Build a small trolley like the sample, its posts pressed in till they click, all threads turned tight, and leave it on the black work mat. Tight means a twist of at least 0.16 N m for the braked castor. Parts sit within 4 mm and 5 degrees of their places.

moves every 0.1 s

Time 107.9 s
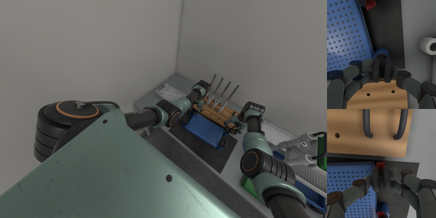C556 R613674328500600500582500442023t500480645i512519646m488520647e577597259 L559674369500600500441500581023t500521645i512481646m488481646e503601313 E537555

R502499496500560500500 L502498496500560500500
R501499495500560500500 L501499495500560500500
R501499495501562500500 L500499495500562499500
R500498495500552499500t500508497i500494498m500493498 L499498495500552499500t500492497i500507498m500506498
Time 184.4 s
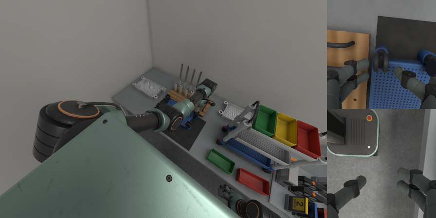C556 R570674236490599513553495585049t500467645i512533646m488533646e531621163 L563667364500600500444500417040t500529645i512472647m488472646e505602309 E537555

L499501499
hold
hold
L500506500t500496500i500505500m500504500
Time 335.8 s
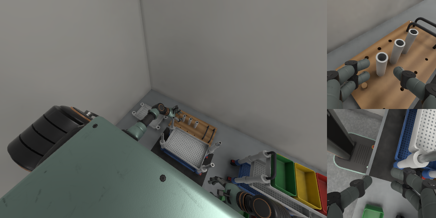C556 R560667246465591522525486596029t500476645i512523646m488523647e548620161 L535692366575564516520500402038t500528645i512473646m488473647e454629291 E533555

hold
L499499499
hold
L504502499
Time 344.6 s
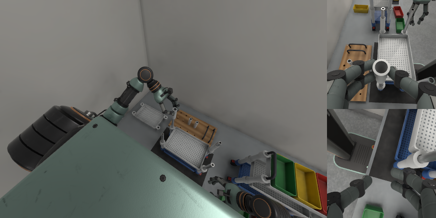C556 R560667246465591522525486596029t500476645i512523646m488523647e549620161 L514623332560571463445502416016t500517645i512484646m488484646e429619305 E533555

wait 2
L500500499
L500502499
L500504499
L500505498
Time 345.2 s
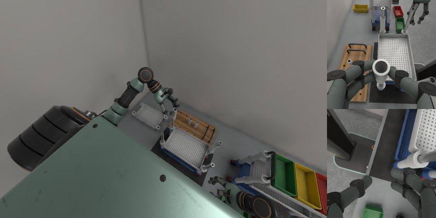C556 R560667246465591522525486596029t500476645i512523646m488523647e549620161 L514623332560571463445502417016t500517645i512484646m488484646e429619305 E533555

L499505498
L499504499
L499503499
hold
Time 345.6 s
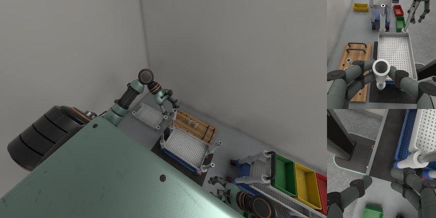C556 R560667246465591522525486596029t500476645i512523646m488523647e549620161 L514626332559571463445502417016t500517645i512484646m488484646e429620304 E533555

hold
L500499499
hold
L500504499
L500514499
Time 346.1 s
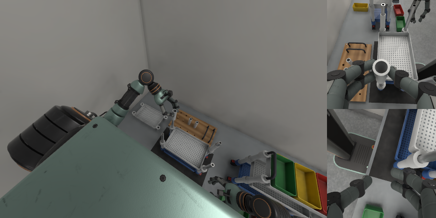C556 R560667246465591522525486596029t500476645i512523646m488523647e549620161 L514627332559571463445502417016t500517645i512484646m488484646e429620303 E533555

L499523498
L499528499
L500529499
L500529499
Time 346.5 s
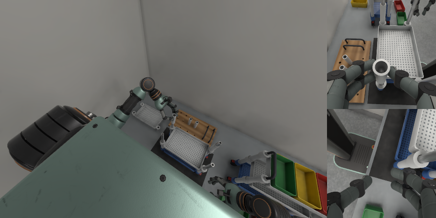C556 R560667246465591522525486596029t500476645i512523646m488523647e549620161 L514639332560571463445502417016t500517645i512484646m488484646e430623298 E533555

L500529499
L500529499
L499527499
L500524499500499500500
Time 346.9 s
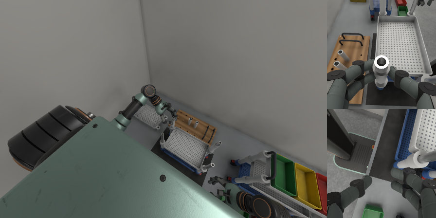C556 R560667246465591522525486596029t500476645i512523646m488523647e549620161 L514651332560571463445502417016t500517645i512484646m488484646e432625293 E533555

L500518499
L500509499500500500500
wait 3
Lt500493497i500505498m500506498
Lt500500499i500501500m500501500
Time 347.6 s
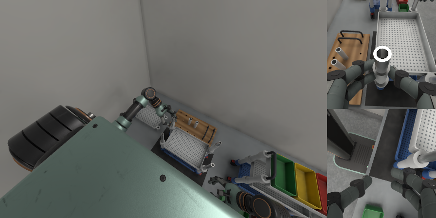C556 R560667246465591522525486596029t500476645i512523646m488523647e549620161 L514654332560571463445502416017t500517645i512484646m488484646e432626291 E533555

L499499499t500502500i500499500m500498500
Lt500502500i500497500m500497500
Lt500503500i500496500m500496500
L500499499t500508500i500491500m500491500
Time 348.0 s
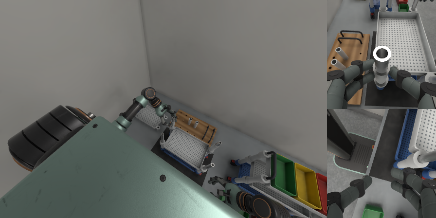C556 R560667246465591522525486596029t500476645i512523646m488523647e549620161 L514654332560571463445502416021t500520645i512482646m488482647e432626291 E533555

hold
hold
hold
Lt500501501
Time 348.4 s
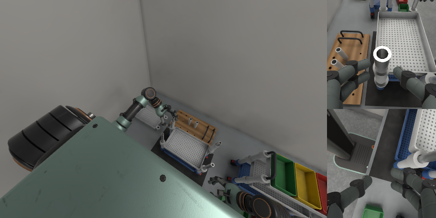C556 R560667246465591522525486596029t500476645i512523646m488523647e549620161 L514654332560571463445502416038t500528646i512474646m488473647e432626291 E533555

Li500499501
hold
L495497502
L487493507
L481494517500498500500
L481499528501495500500
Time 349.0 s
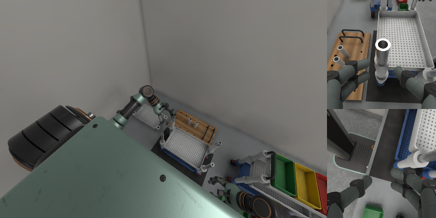C556 R560667247464591522525486596029t500476645i512523646m488523647e548620161 L510653335560571463446502416038t500528646i512473647m488473647e427623294 E533555

L491509535501492500500
L507520538501489499500
L522529534501487498500
L532534528500486497500
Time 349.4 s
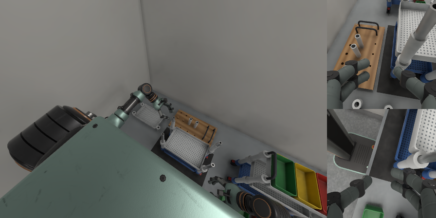C556 R560667246465591522525486596029t500476645i512523646m488523647e549620161 L512660350566570473458503409038t500528646i512473647m488473647e432623299 E533555

L536536520500486497500
L538537514499487496500
L538536510499488496500
L541537508498487497500
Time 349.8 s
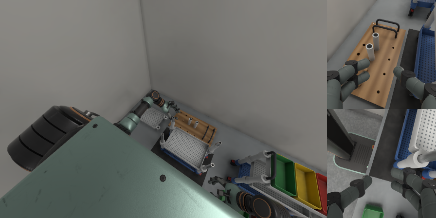C556 R560667246465591522525486596029t500476645i512523646m488523647e548620161 L525673357572567482473503404038t500528646i512473647m488473647e447626298 E533555

L539534506498488498500
L538532504498489499500
L531526502499491500500
L524519500500493500500
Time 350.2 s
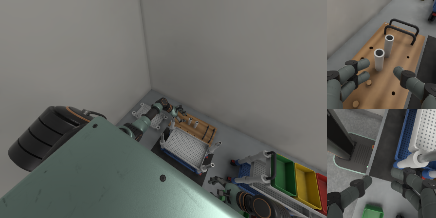C556 R560667246465591522525486596029t500476645i512523646m488523647e548620161 L542689360576564493490500400038t500528646i512473647m488473647e461626298 E533555

L515512499500495500500
hold
hold
hold
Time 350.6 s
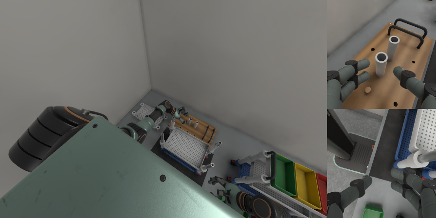C556 R560667246465591522525486596029t500476645i512523646m488523647e548620161 L546692360577564496495500400038t500528646i512473647m488473647e464625298 E533555

hold
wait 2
L499499500
L499499501
hold
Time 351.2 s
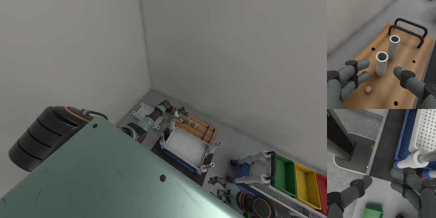C556 R560667246465591522525486596029t500476645i512523646m488523647e548620161 L546692361577564496495500400038t500528646i512473647m488473647e464625299 E533555

hold
hold
L505504498
L510508498
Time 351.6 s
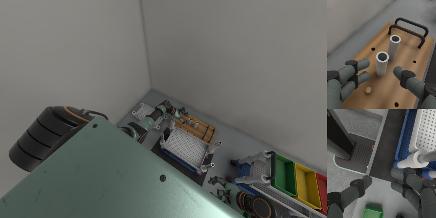C556 R560667246465591522525486596029t500476645i512523646m488523647e548620161 L547693360577564496495500400038t500528646i512473647m488473647e465625299 E533555

L514510498
L514511499
L513511498
L510508499
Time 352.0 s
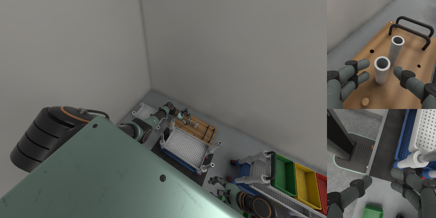C556 R560667246465591522525486596029t500476645i512523646m488523647e548620161 L553698360577564496495500400038t500528646i512473647m488473647e471622303 E533555

L506504499
hold
hold
Lt500495500i500505500m500504500
Lt500488500i500512500m500512500
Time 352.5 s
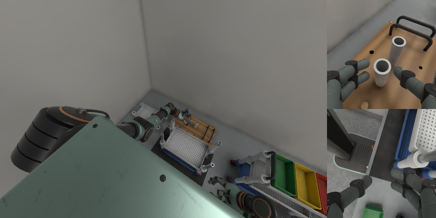C556 R560667246465591522525486596029t500476645i512523646m488523647e548620161 L554699360577564496495500400038t500528646i512473647m488473647e473620304 E533555

Lt500494498i500505498m500505499
Lt500497500i500503500m500502500
Lt500498499i500502499m500501499
Lt500490497i500508498m500508498
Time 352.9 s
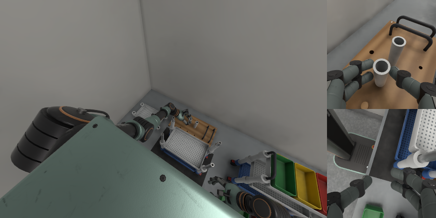C556 R560667246465591522525486596029t500476645i512523646m488523647e548620161 L554699360577564496495500400023t500520645i512480646m488480646e473620304 E533555

Lt500498500i500503500m500503500
Li500500501m500500501
Lt500493497i500505498m500505498
Lt500484493i500512495m500512495
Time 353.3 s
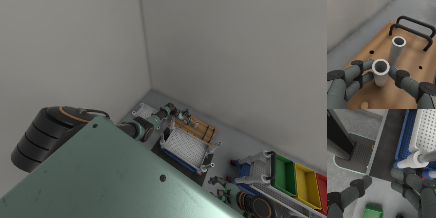C556 R560667246465591522525486596029t500476645i512523646m488523647e548620161 L554699360577564496495500400020t500518645i512482647m488481647e473620304 E533555

Lt500480491i500515494m500515494
Lt500482492
Lm500515494
Li500513495
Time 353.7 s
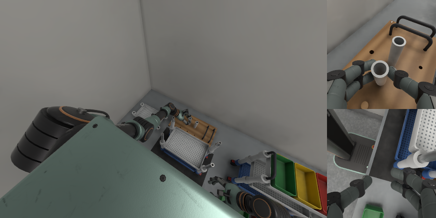C556 R560667246465591522525486596029t500476645i512523646m488523647e548620161 L554699360577564496495500400015t500516644i512485645m488482646e473620304 E533555

hold
L500497499
L500489499
L499478499
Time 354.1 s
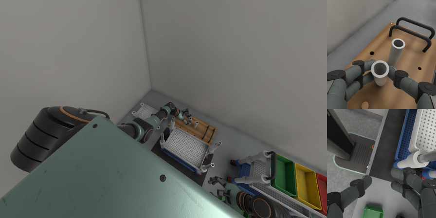C556 R560667246465591522525486596029t500476645i512523646m488523647e548620161 L554697360576564496495500400015t500516644i512485645m488482645e473621303 E533555

L495466500501503498500
L491457500501505496500
L488452499501507494500
L486450497501508494500
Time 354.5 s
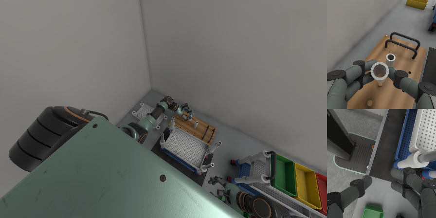C556 R560667246464591522525486596029t500476645i512523646m488523647e548620161 L551679360579560491488502401015t500516644i512486645m488482646e466625299 E533555

L484448495501509493500
L483449493501509493500
L483449490501509494500
L484450488500509495500
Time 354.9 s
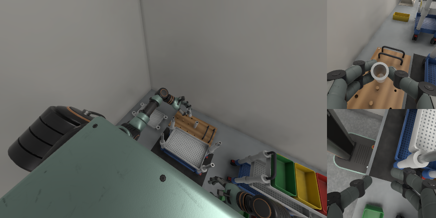C556 R560667246464591522525486596029t500476645i512523646m488523647e548620161 L544658357582554483476505403015t500516644i512486645m488482646e457626298 E533555

L483450484500510495500
L482452480500510496500
L481458475501510497500
L480461471501510498500
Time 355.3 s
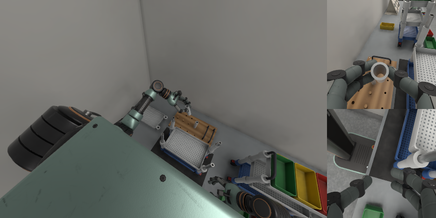C556 R560667246464591522525486596029t500476645i512523646m488523647e548620161 L538642349582551473465507407015t500516644i512486645m488482646e448626299 E533555

L479465465501511500500
L478471461502511501500
L478476458502511502500
L477479456502511503500
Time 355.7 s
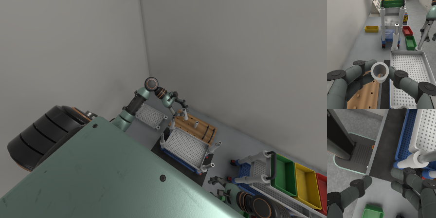C556 R560667246465591522525486596029t500476645i512523646m488523647e549620161 L528628332575553461450509414015t500516644i512486645m488482646e438625297 E533555

L476481456502511504500
L474483456503511505500
L471484456503511506500i500511496m500516494
L469486459503510506500
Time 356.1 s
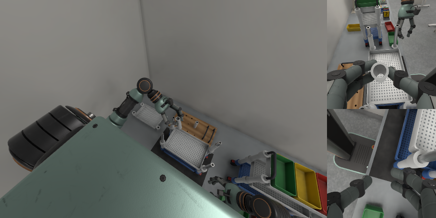C556 R560667247464591522525486596029t500476645i512523646m488523647e549620161 L516622314565560454437509423015t500516644i512486645m488482646e427623295 E533555

L467488463503510508500
L468491470503510508500
L473493479503509507500
L480496486502507505500
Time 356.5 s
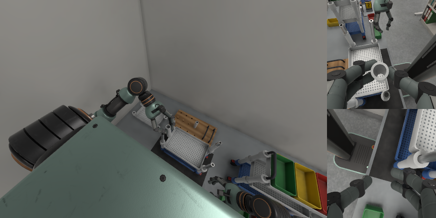C556 R560667247465591522525486596029t500476645i512523646m488523647e549620161 L504619303552569450427505432015t500516644i512486645m488482646e414615297 E533555

L489498493501503503500
hold
hold
L500499499500501500500
